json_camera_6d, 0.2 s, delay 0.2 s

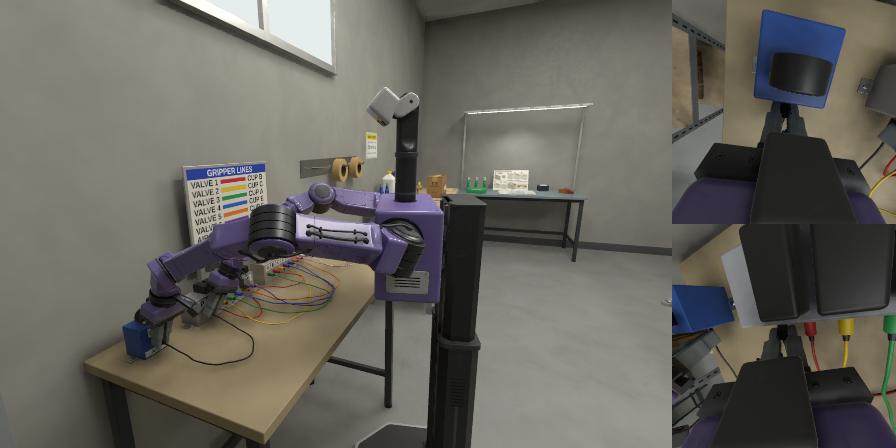R -385 268 1015, -41 91 -3, 38 20 90, 13. L -459 302 864, -25 91 33, 41 -21 89, 12. Base. Camera 521, -2 -98 -22
{"right": {"position": [-0.385, 0.268, 1.015], "rotation": [-0.829, -0.357, 0.431, 0.383, 0.200, 0.902], "gripper": 0.013}, "left": {"position": [-0.459, 0.302, 0.864], "rotation": [-0.876, -0.361, 0.321, 0.410, -0.206, 0.888], "gripper": 0.012}, "base": [0.000, 0.000, 0.000]}

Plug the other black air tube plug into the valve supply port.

{"right": {"position": [-0.397, 0.267, 1.021], "rotation": [-0.836, -0.340, 0.430, 0.379, 0.207, 0.902], "gripper": 0.000}, "left": {"position": [-0.469, 0.301, 0.869], "rotation": [-0.883, -0.340, 0.324, 0.406, -0.208, 0.890], "gripper": 0.000}, "base": [0.000, 0.000, 0.000]}
